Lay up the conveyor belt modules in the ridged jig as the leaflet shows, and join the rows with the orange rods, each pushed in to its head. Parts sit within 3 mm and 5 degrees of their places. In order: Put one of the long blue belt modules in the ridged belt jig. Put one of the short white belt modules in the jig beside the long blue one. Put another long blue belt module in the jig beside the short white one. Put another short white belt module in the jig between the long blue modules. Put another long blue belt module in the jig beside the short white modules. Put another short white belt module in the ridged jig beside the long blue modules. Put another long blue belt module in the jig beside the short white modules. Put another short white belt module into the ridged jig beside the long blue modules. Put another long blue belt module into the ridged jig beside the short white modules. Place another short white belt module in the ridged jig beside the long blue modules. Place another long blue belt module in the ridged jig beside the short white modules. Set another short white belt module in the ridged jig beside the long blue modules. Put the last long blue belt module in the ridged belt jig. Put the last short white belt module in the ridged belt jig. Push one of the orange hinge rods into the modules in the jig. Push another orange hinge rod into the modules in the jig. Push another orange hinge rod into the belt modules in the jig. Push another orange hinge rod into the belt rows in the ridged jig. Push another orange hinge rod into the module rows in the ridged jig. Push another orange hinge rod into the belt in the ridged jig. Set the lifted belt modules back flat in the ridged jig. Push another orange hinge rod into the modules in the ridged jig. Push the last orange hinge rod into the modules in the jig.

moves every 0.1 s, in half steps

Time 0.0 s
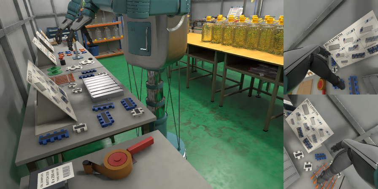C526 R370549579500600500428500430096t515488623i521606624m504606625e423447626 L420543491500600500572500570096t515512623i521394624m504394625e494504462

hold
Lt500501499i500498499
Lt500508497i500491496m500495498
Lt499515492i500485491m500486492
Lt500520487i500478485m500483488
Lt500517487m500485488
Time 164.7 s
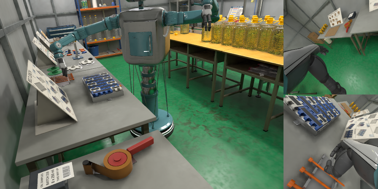C526 R346614591493599516540517410007t518531607i518562608m506544574e369548665 L593544557500600500511500599096t515526616i521380616m504381617e629532634

R449516524
R470518515
R487520506
R496514502
R498508501
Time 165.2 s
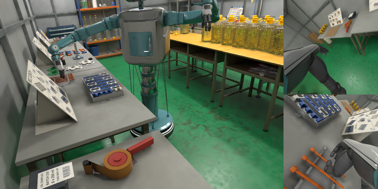C526 R340618594493598516541518410007t518531607i518562608m506544574e370550663 L593544557500600500511500599096t515526616i521380616m504381617e629532634

hold
hold
hold
R502514499
R500528500
R500536500
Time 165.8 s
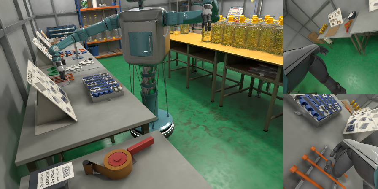C526 R340622594493598516540518410007t518531607i518562608m506544574e370551662 L593544557500600500511500599096t515526616i521380616m504381617e629532634

R502536499500498500500
R502526499
R500516500
R498508501
hold
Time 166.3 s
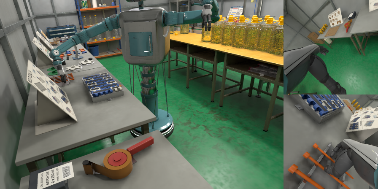C526 R340628594493598516541518411007t518531607i518562608m506544574e372554659 L593544557500600500511500599096t515526616i521380616m504381617e629532634

hold
hold
Rt500505500i501495500
hold
Ri500494500
Ri500494500
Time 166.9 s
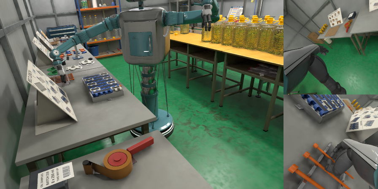C526 R340628594493598516541518411000t518536607i518557608m506544574e372554660 L593544557500600500511500599096t515526616i521380616m504381617e629532634

Ri500495500
Rt500501499i500499499
R500500500t500499498i500498498
Rm500500497
Rt500501499i500497499
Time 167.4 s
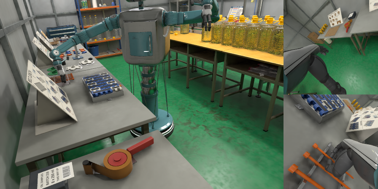C526 R340628594493598516541518411000t517535606i519554608m507544572e372554659 L593544557500600500511500599096t515526616i521380616m504381617e629532634

Rm500500497
Rm500500497
Ri500498499m500500497
hold
hold
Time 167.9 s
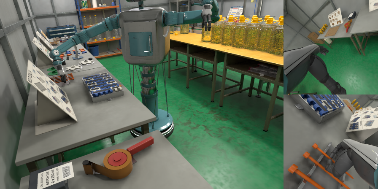C526 R340628594493598516541518411000t517535606i519554608m507544568e372554659 L593544557500600500511500599096t515526616i521380616m504381617e629532634

hold
hold
R500486500
R502470499
R510448498
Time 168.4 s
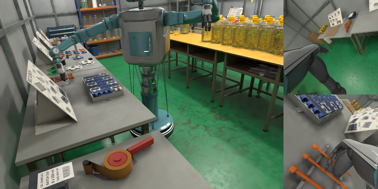C526 R340623594493598516541518411000t517535606i519553608m507544568e371553661 L593544557500600500511500599096t515526616i521380616m504381617e629532634

R525436493
R556442484e485466535
R586462478500502500500e488472532
R602480473
R606492473
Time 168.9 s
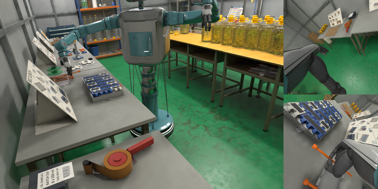C526 R360612589492598516540518410000t517535606i519553608m507544568e368546669 L593544557500600500511500599096t515526616i521380616m504381617e629532634

R608498473498502501500
R608498473
R607496471
R607498471e507500466
R607498471
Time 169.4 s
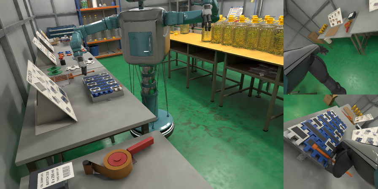C526 R388612581491598515539518410000t517535606i519553608m507544568e369546665 L593544557500600500511500599096t515526616i521380616m504381617e629532634

R607498471500502500500
R608498473
R608498473498502501500
R607498471t501503499
R607498471
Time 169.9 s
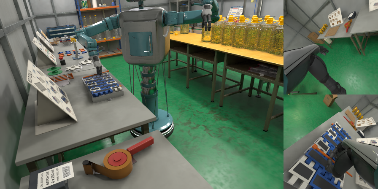C526 R417611573491598515538517409000t518535606i519553608m507544568e374550651 L593544557500600500511500599096t515526616i521380616m504381617e629532634

R608498473500502500500e538508431
R606498473498502501500
R605498472
R605498472
R608498473501502502500
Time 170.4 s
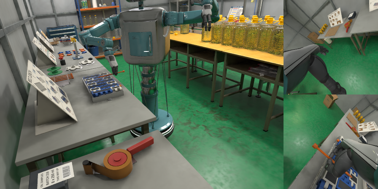C526 R443611566490598515537517409000t518536606i519553608m507544568e387553632 L593544557500600500511500599096t515526616i521380616m504381617e629532634

R608498473
R606498473498502501500e576502439
R602500473
R594508475498500501500
R580518478
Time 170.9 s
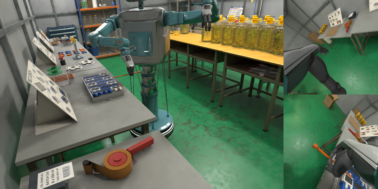C526 R473612558489598515535518408000t518536606i519553608m507544568e407555617 L593544557500600500511500599096t515526616i521380616m504381617e629532634

R555528487
R532536493
R512534497
R504526498
R500516500
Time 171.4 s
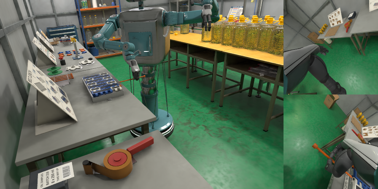C526 R479620557489598515535517408000t518536606i519553608m507544568e416559614 L593544557500600500511500599096t515526616i521380616m504381617e629532634

hold
R500502500
R500502500
hold
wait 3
R496500500
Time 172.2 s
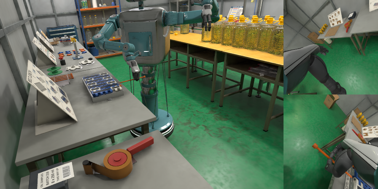C526 R479620557489598514535517408000t518536606i519553608m507544568e416560615 L593544557500600500511500599096t515526616i521380616m504381617e629532634

R493500499
R490500498500498500500
R490502498
R490502498501498502500
R492502497501498502500
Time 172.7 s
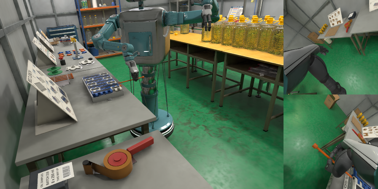C526 R476620556489598514536518408000t518536606i519553608m507544568e415560615 L593544557500600500511500599096t515526616i521380616m504381617e629532634

R492500497
R492500497
R492498497
R491500495
R491500495
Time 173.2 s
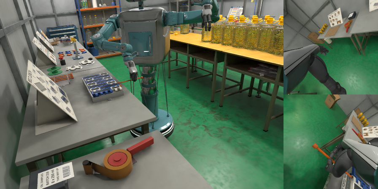C526 R474620555488598514537518409000t518536606i519553608m507544568e414560615 L593544557500600500511500599096t515526616i521380616m504381617e629532634

R492500497
R492500497
R491500495
R491500495
R492500497
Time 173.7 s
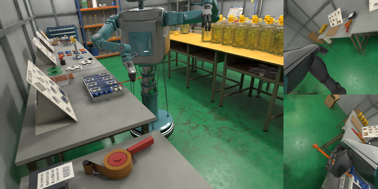C526 R472621554488598514537518409000t518536606i519553608m507544568e413559616 L593544557500600500511500599096t515526616i521380616m504381617e629532634

R495500498e496492500
hold
hold
hold
R492500497
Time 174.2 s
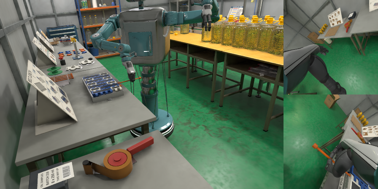C526 R471620554488598514537518409000t518536606i519553608m507544568e412558616 L593544557500600500511500599096t515526616i521380616m504381617e629532634

R483500492
R470500487
R462500482
R454500479
R453498477
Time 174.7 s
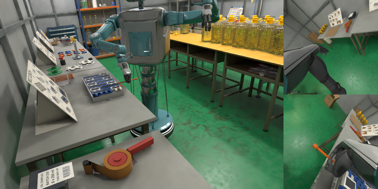C526 R463621550488598514537518409000t518536606i519553608m507544568e409558617 L593544557500600500511500599096t515526616i521380616m504381617e629532634

R456498480
R457500482
R468500486
R478500490
hold
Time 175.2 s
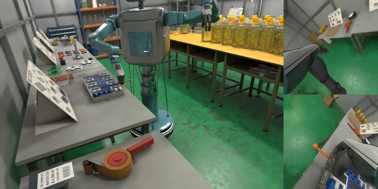C526 R454620546488598514537518409000t518536606i519553608m507544568e406557618 L592544557500600500511500599096t515526616i521380616m504381617e629532634

hold
R500500500
hold
Rt500502499i500499500
Rt500501500
Rt500499500i500501500
